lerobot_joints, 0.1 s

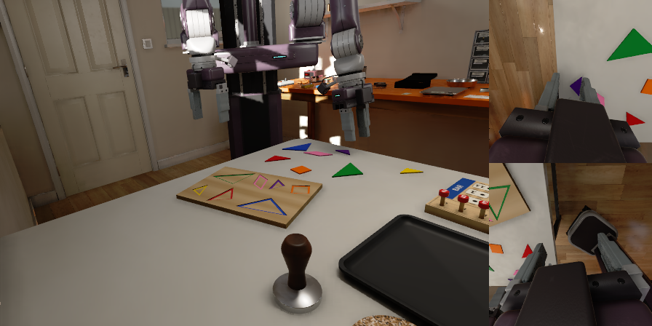R joints -4 14 51 94 1 21 48, 390 -166 119, 0 1 -100, -72 -70 -1, 94. L joints 0 33 47 83 -37 10 59, 463 209 51, 17 10 -98, 40 -92 -3, 39. Torso joints 768. Camera 1194 -121 277, -93 4 -35, 7 99 -8
{"right_j1.pos": -3.7, "right_j2.pos": 13.8, "right_j3.pos": 50.8, "right_j4.pos": 93.9, "right_j5.pos": 1.2, "right_j6.pos": 21.2, "right_j7.pos": 48.3, "right_grip.pos": 100, "left_j1.pos": -0.3, "left_j2.pos": 33.1, "left_j3.pos": 46.6, "left_j4.pos": 82.7, "left_j5.pos": -36.8, "left_j6.pos": 9.9, "left_j7.pos": 59.5, "left_grip.pos": 42, "t1.pos": 767.8}

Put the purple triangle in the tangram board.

{"right_j1.pos": 0.3, "right_j2.pos": 12.0, "right_j3.pos": 51.6, "right_j4.pos": 96.5, "right_j5.pos": 0.7, "right_j6.pos": 20.1, "right_j7.pos": 59.2, "right_grip.pos": 100, "left_j1.pos": -3.5, "left_j2.pos": 27.7, "left_j3.pos": 62.9, "left_j4.pos": 70.7, "left_j5.pos": -45.3, "left_j6.pos": 9.9, "left_j7.pos": 75.5, "left_grip.pos": 42, "t1.pos": 767.8}
